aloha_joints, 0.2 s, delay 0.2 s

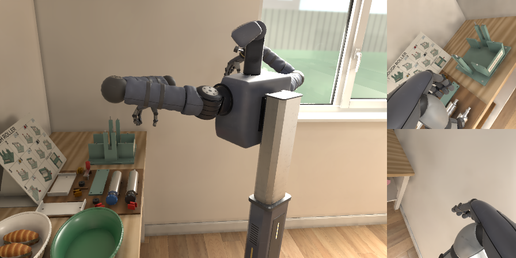R joints 82 74 -44 120 -99 97 -139, 456 -336 418, 0 0 -100, 100 0 0, 96, tips 15 -12 123, 21 106 124, 4 106 125, -13 107 122, -28 104 102. L joints 111 64 -108 140 62 -96 109, 419 267 265, 0 0 -100, -82 -57 0, 57, tips 15 -11 124, 21 -82 126, 4 -83 125, -12 -83 122, -27 -85 109. Torso joints 817. Base. Camera -731 971 731, 71 -61 -34, -64 -77 4
[1.942, 1.116, -1.877, 2.449, 1.087, -1.681, 1.901, 0.59, 0.015, -0.011, 0.124, 0.021, -0.082, 0.126, 0.004, -0.083, 0.125, -0.012, -0.083, 0.122, -0.027, -0.085, 0.109, 1.428, 1.287, -0.770, 2.095, -1.729, 1.698, -2.427, 1.00, 0.015, -0.012, 0.123, 0.021, 0.106, 0.124, 0.004, 0.106, 0.125, -0.013, 0.107, 0.122, -0.028, 0.104, 0.102, 0.817, 0.000, 0.000, 0.000]

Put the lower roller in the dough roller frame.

[1.773, 1.311, -2.000, 2.496, 0.821, -1.644, 1.986, 0.59, 0.015, -0.010, 0.124, 0.021, -0.083, 0.126, 0.004, -0.083, 0.125, -0.012, -0.083, 0.122, -0.027, -0.085, 0.109, 1.428, 1.287, -0.771, 2.095, -1.729, 1.698, -2.428, 1.00, 0.015, -0.012, 0.123, 0.021, 0.106, 0.124, 0.004, 0.106, 0.125, -0.013, 0.107, 0.122, -0.028, 0.104, 0.102, 0.817, 0.000, 0.000, 0.000]
